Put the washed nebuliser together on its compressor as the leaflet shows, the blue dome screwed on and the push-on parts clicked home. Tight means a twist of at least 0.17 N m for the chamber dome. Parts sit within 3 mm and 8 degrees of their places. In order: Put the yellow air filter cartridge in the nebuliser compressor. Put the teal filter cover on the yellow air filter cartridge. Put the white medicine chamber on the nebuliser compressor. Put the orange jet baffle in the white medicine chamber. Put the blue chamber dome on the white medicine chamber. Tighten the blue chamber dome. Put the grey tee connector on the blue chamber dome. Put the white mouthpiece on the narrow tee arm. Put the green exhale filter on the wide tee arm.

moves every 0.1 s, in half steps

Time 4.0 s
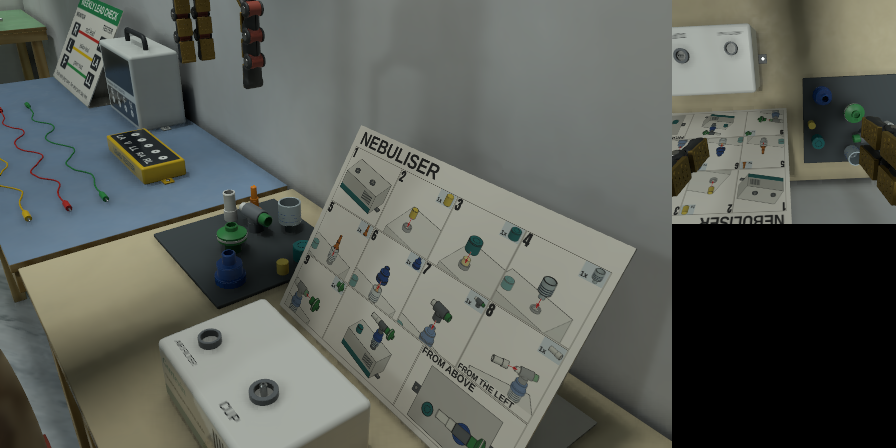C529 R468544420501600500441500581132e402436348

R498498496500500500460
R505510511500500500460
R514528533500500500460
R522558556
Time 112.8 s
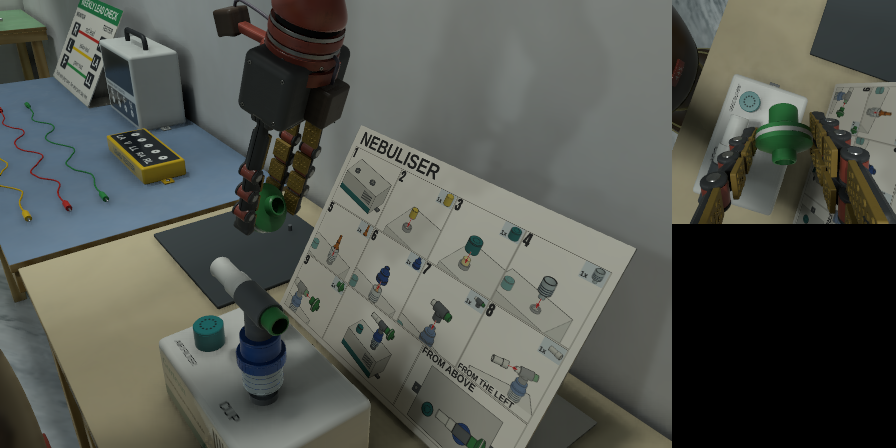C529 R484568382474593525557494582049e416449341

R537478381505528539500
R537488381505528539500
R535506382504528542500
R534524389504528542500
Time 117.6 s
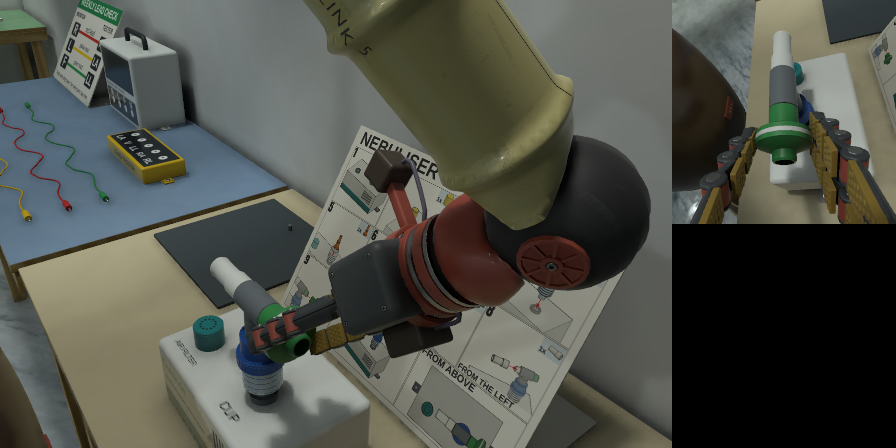C529 R492583350444569546577525558049e453465326

hold
hold
R498494501503500501518
R496496502
R495496503500500500500
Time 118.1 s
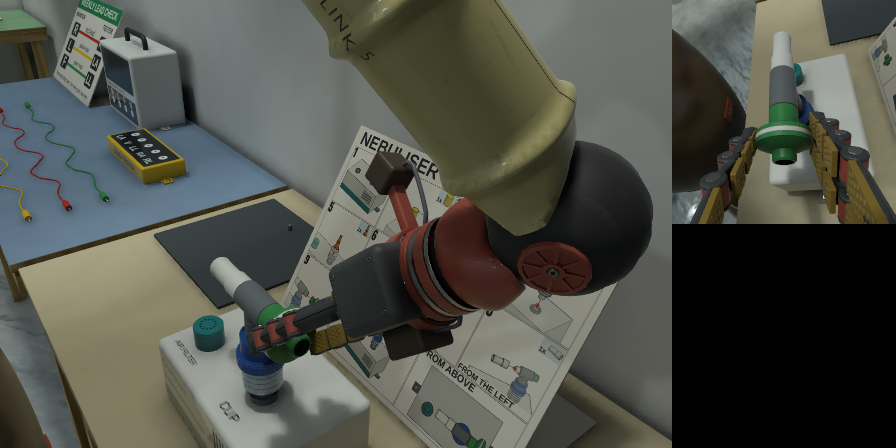C529 R492583350444568546577524558049e454466326

hold
hold
R496496502
hold
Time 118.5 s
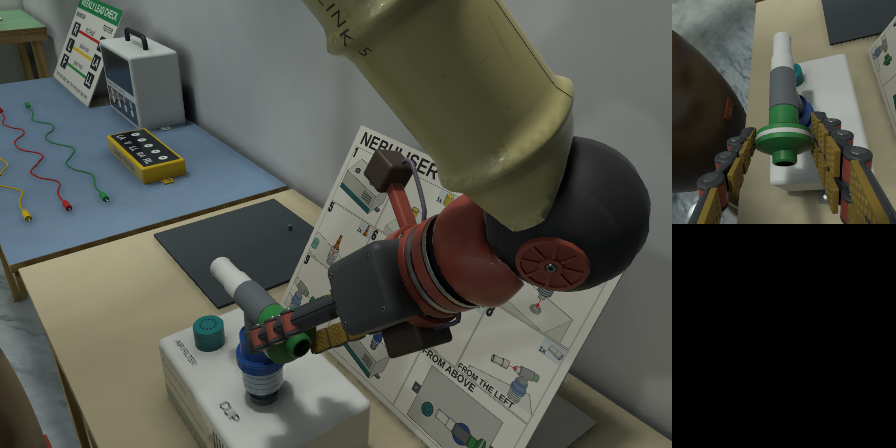C529 R492583350444569546577525558056e453465326

hold
hold
hold
R514478487500500500522
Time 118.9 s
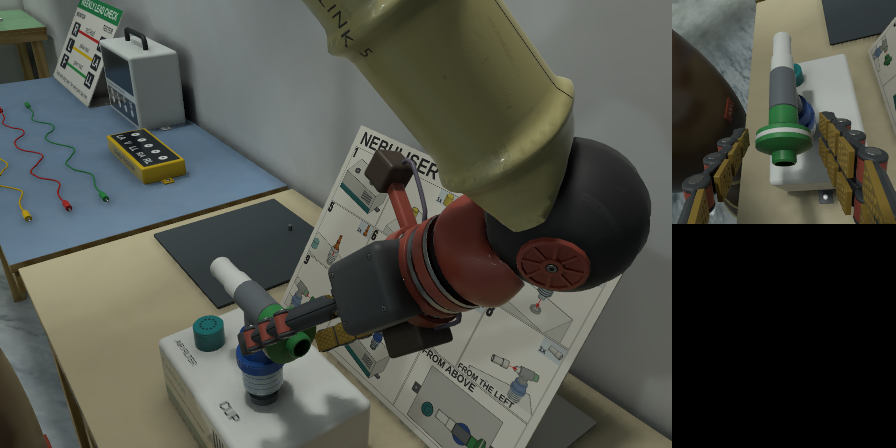C529 R492583350443569546577525558068e454466326

R529454473
R544428462
R545414459
R544398462
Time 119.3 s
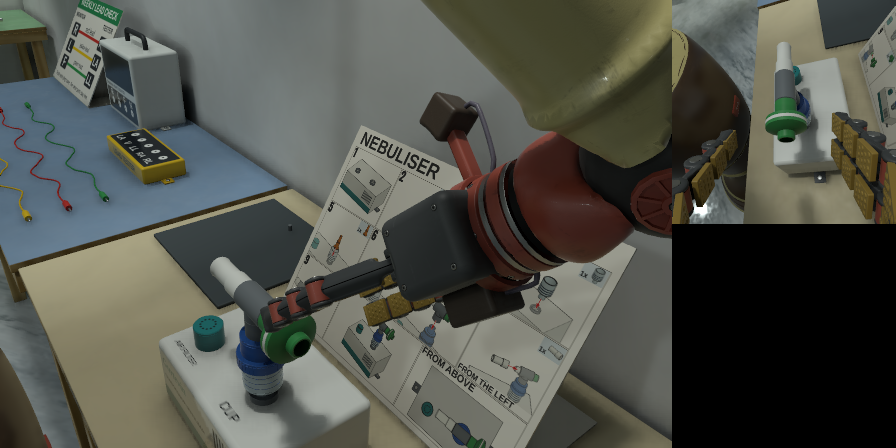C529 R501568343444569546578524558090e454463324

R537394467
R528408476
R518434483
R507466492
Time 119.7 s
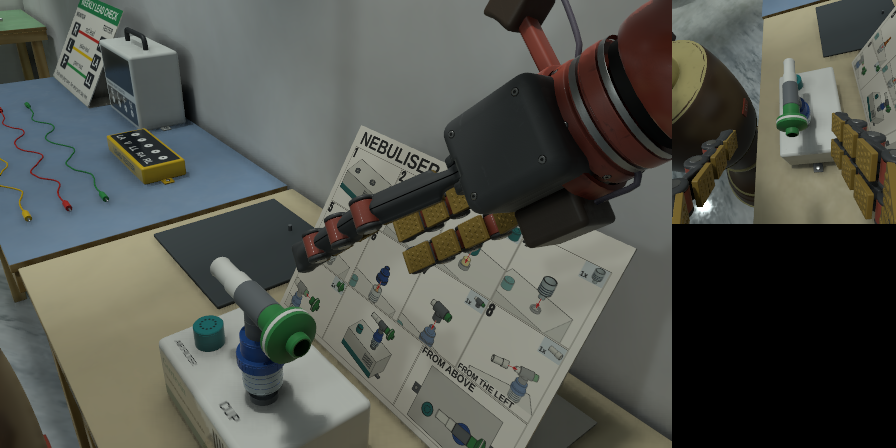C529 R507552338444569546578524558090e452460322

R501486497
hold
hold
hold
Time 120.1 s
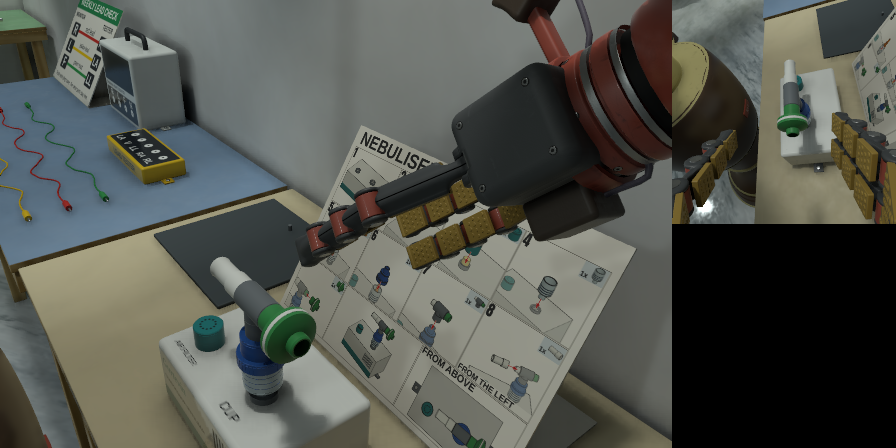C529 R508552338444569546577525558090e453460322

hold
hold
hold
hold
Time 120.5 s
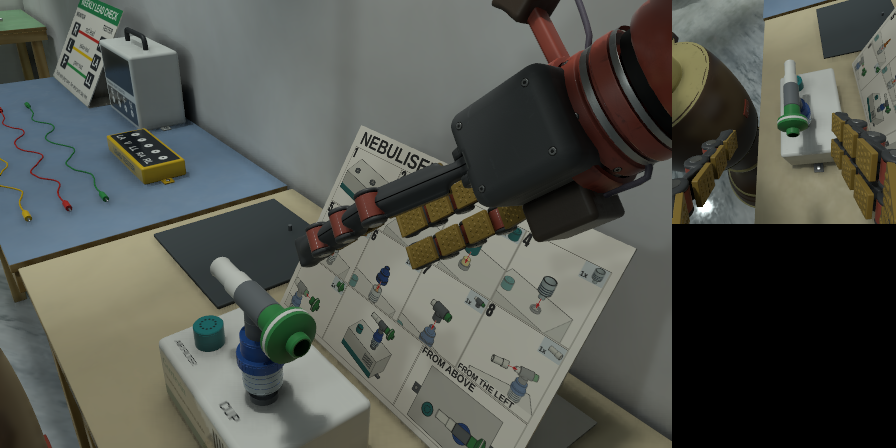C529 R508552338444569546577525558090e453460322

done
